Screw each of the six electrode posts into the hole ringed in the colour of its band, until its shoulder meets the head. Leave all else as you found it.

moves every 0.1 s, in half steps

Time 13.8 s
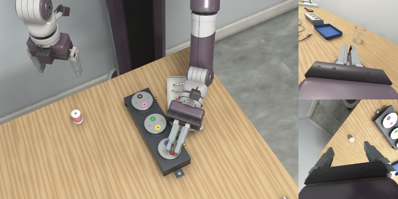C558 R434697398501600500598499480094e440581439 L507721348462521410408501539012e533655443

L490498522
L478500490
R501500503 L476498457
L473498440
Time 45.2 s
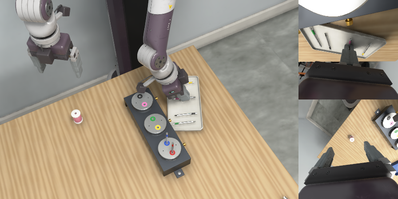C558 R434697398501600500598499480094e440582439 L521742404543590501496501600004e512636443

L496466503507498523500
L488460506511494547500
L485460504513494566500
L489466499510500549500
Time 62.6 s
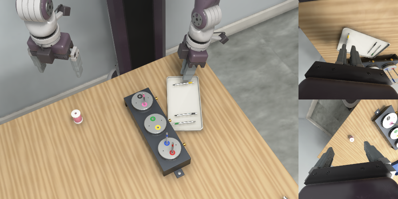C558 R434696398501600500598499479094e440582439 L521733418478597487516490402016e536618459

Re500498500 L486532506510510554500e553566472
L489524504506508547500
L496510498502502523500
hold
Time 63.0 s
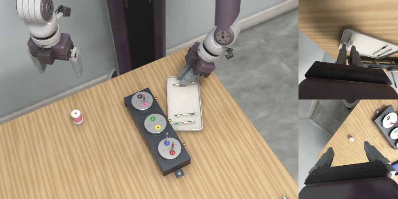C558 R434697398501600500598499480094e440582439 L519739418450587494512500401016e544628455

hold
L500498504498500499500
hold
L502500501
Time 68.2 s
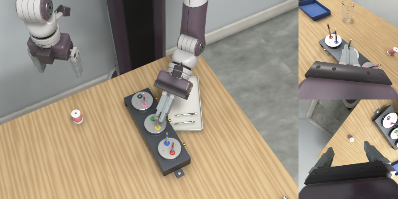C558 R434697398501600500598499480094e440581438 L499722372458550425413501549004e528632447

L501502503500502500500
L502502501500516500500
L502502501500530500500
L502502501500534500500
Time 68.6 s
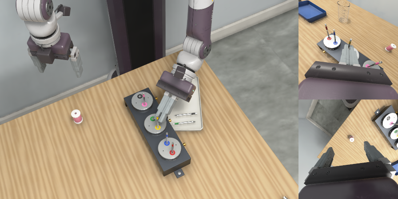C558 R434697398501600500598499480094e440581438 L499722372449550430419501559004e532633445

L502502501500534500500
L502498501501536498500
L502496501501534498500
L502496501500520500500
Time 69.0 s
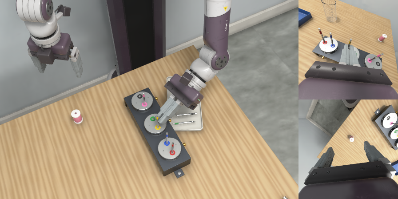C558 R434697398501600500598499480094e440581438 L499723372432551447438501579004e538635439

hold
hold
hold
L501496503497500501510
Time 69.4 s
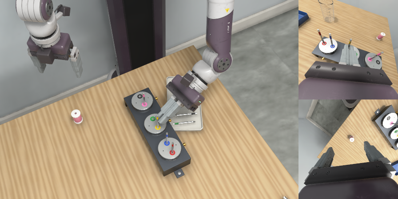C558 R434697398501600500598499480094e440581438 L500723372431551448440501580004e539635439

L501496503497500501508
L501496503500500500500
hold
L499498502499496502500
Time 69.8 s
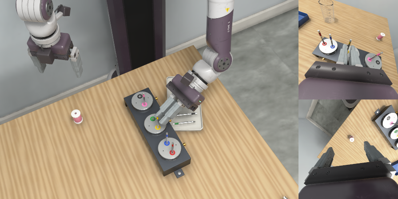C558 R434697398501600500598499480094e440581438 L500722372431550448440501580012e539635439

L495498497489480514500
L489496495477462525500
L490496493469454527500
L495494493468454525500
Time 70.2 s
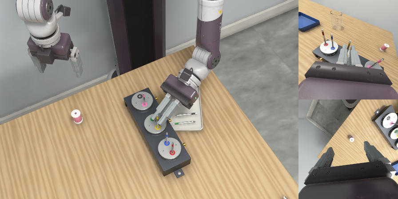C558 R434697398501600500598499480094e440581438 L497722370439531427423501564012e534642443

Re502500496 L496496500480470515500e472540526
L492498503
L484498481
L472498458
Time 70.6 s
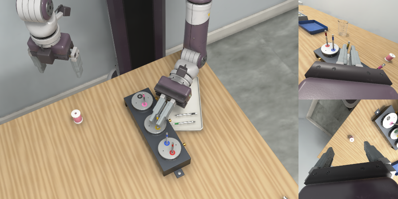C558 R434697398501600500598499480094e440581438 L495721368448521417415501553012e529648446

L462498444
L459496443
L479496461
L504496487
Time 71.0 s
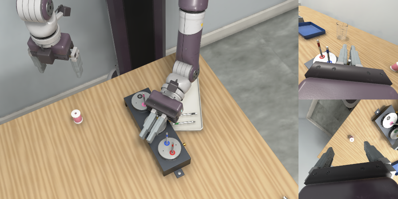C558 R434697398501600500598499480094e440581438 L489721357447521417416501554012e526652443

L527496522
L540496550
L545498559
L540498555
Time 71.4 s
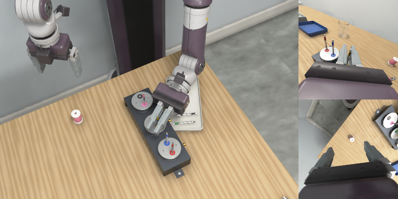C558 R434697398501600500598499479094e440581438 L495721365448521417415501553013e530649445

R501498503 L519500538
L491500518
R499498502 L473500487
L466498459
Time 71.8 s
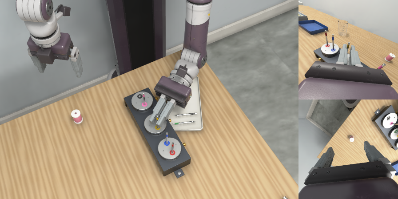C558 R434697398501600500598499480094e440581438 L495722368448521417415501553012e529648446

L464496445
R502500501 L461496443
R499500502 L479496461
L506496487
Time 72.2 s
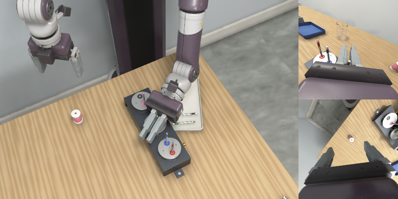C558 R434697398501600500598499479094e440581438 L489722357447521417416501554012e526652443

L527496522
L540498550
L545498559
R504496502 L542498556
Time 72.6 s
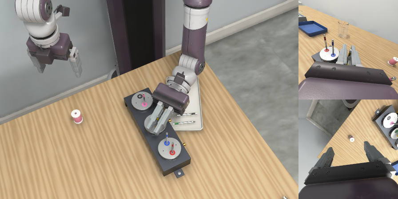C558 R434697398501600500598499479094e440581438 L495721365448521417415501553013e530649445

L519498538
R501498503 L490500520
L473500487
L469500458
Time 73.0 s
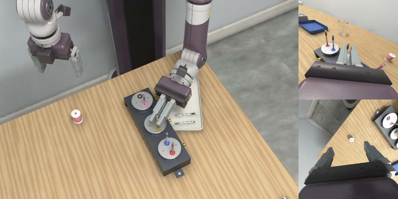C558 R434697398501600500598499480094e440581438 L495721368448521417415501553012e529648446

L462496444
L461496443
R499498502 L481496462
R501498503 L506496487
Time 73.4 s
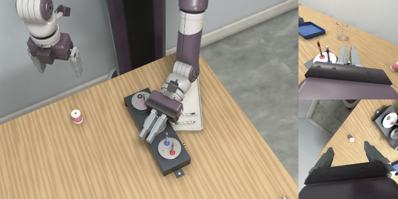C558 R434697398501600500598499480094e440581438 L489721357447520417416501554012e526652443

L527496522
L540496550
L545498559
R503498504 L541498553
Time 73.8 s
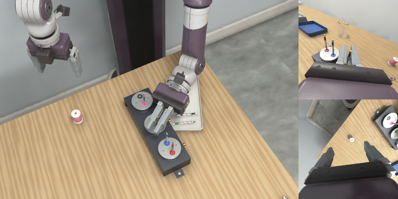C558 R434697398501600500598499479094e440581438 L495721365448521417415501553013e530649445

R501498503 L519500540
L490500520
L473498487
R499498502 L469498458
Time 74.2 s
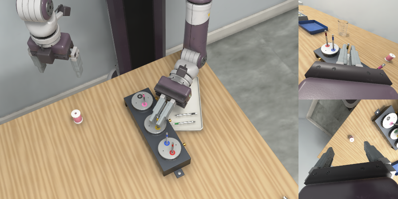C558 R434697398501600500598499480094e440581438 L495721368448521417415501553012e529648446

L462498444
R500500500 L459496438
L478496458
L506496487
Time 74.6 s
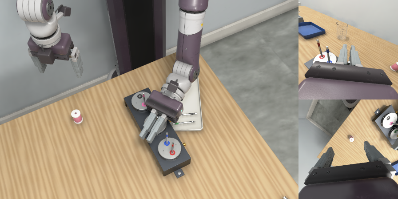C558 R434697398501600500598499479094e440581438 L489722357447521417416501554012e526652443

L525496521
L538496549
R503496504 L545498559
L540500550
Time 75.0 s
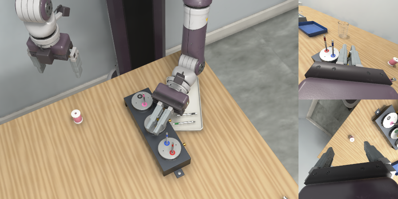C558 R434697398501600500598499480094e440581438 L494721364448521417415501553013e530649445

L524500534
L503500517499500502488
hold
hold
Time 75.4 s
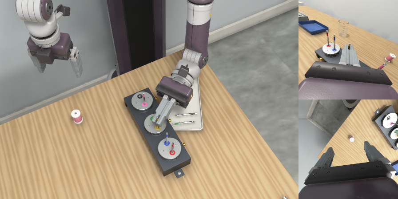C558 R434697398501600500598499480094e440581438 L497721369448520417415500553004e531648446

hold
R504498502 L502498501500502500500
L499498502500514500500
L496498503500526500500
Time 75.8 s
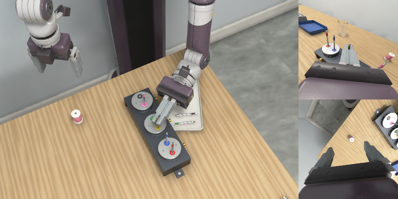C558 R434697398501600500598499480094e440581438 L497721369444520420418500557004e532648446

R501498503 L496498505500530500500
L496498505500530500500
L496498505500532500500
L496498505500530500512
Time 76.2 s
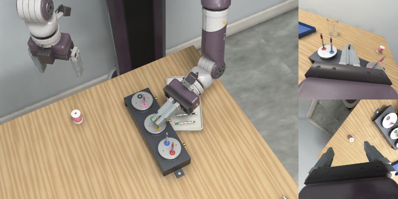C558 R434697398501600500598499480094e440581438 L496721369426521436435500576004e539650442

L498498504498516499500
hold
hold
R501498503
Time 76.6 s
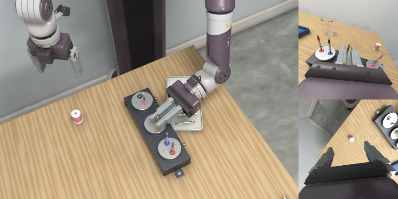C558 R434697398501600500598499479094e440581438 L496721370422521441440501580016e540651441

L502498501
hold
hold
hold
L520492518
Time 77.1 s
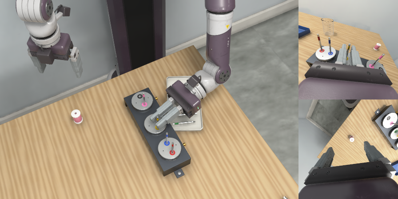C558 R434697398501600500598499480094e440581438 L496722370422521441440501580016e540651441

L539486530502496501500
L541482522513472502500
L535482510525444503500
L531486506535422506500
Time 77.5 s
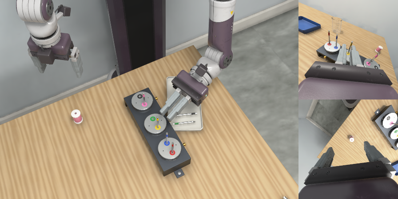C558 R434697398501600500598499479094e440581438 L504718374436526428424493565016e540641446

L532492507541410511500
L531500510548418521500
L523506511552432530500
L516514512567444532500
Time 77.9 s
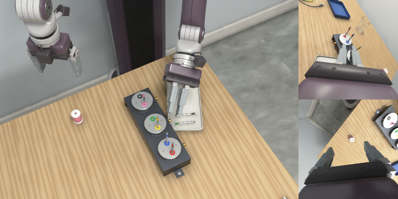C558 R434697398501600500598499480094e440581438 L510718375478549416406467505016e528627452

L511518514577454530500
L506512514561466520500
L506506512540478508500
L505504509530484503500
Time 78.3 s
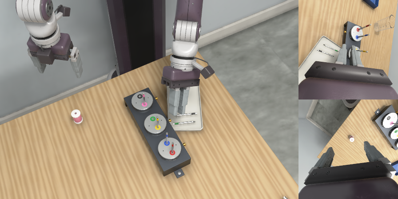C558 R434697398501600500598499480094e440581438 L512721377488579440416460464016e526617449

L504504506527486504500
Re499500502 L504504506525486503500e495482464
L504504506525484503500
L502504505525484503500
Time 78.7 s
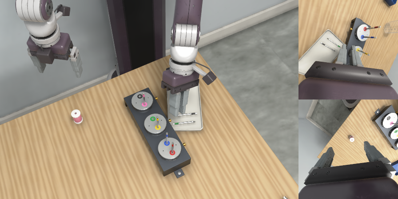C558 R434697398501600500598499480094e440581438 L512722378491589456422466447016e525614442

L502504505521486501500
L504502506517488502500
L503500508514488502500
L503502508513486500500
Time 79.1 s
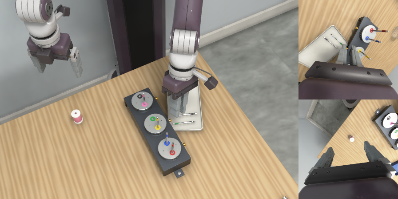C558 R434697398501600500598499480094e440581438 L513723379493594467428473436016e525614439

L504500506513486500500
L502502505515488501500
L502502505515488501500
L502502505513488500500
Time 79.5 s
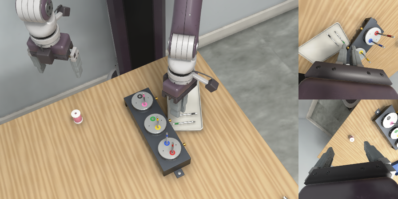C558 R434697398501600500598499480094e440581438 L513724380497598479436482425016e524616437

L502500505513488502500
L502500505513488502500
L504502506515482501500
L505504507520456501500
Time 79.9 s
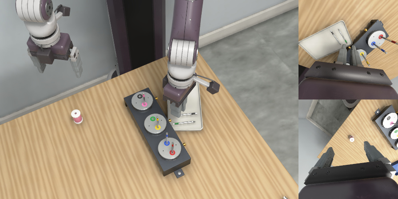C558 R434697398501600500598499480094e440581438 L514724381498599489446490417016e524618435

L505506507521428501500
L506506505515410501500
L506504505510400498500
L506504505505396498500
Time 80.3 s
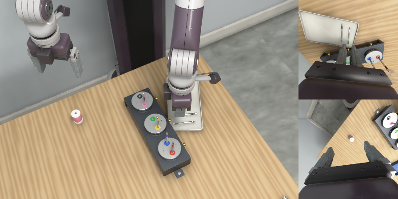C558 R434697398501600500598499480094e440581438 L515726381500600501508501400016e524623432

L505502503504394497500
L505502503504394497500
L505500504504394497500
L505500504504394495500
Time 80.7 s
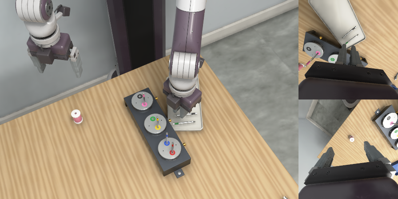C558 R434697398501600500598499480094e440581438 L516727382500600504579502438016e524624431

L504502502503394495500
L504502502503394495500
L505500504503394495500
L505500504502394492500
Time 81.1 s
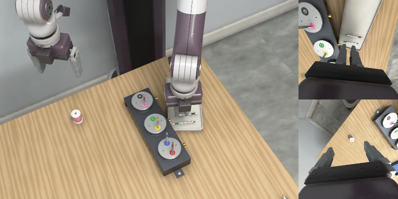C558 R434697398501600500598499480094e440581438 L516727382500600506599499516016e525625430

L503502504502394492500
L504502502502394492500
L504502502502396492500
L503502504501400494500
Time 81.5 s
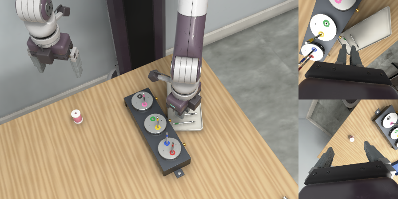C558 R434697398501600500598499480094e440581438 L517728382501600508556493583016e525627430

L505504504501408494500
L505504503501424494500
L504506502499440493500
L502510501498462490500
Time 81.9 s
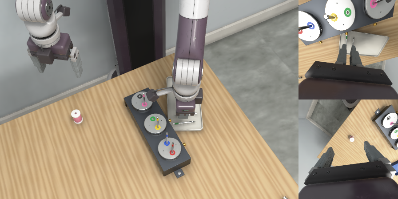C558 R434697398501600500598499480094e440581438 L517730382501600509498491600016e525628429

L504518502496482485500
L512536503494498462500
L517550502491506440500
L511534501492504456500
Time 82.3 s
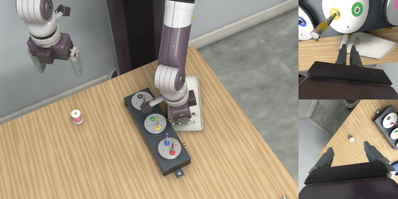C558 R434697398501600500598499480094e440581438 L520737382528596505491497600016e517637430

L504508500494502484500
hold
hold
hold
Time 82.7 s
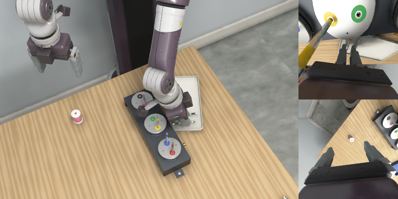C558 R434697398501600500598499480094e440581438 L520739382534594503491500600016e515640430

hold
hold
hold
L501506503
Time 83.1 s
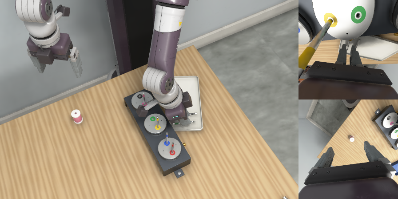C558 R434697398501600500598499480094e440581438 L520739382534594503491500600016e515640430

L501514503
L499514502
L501510503
L501506503
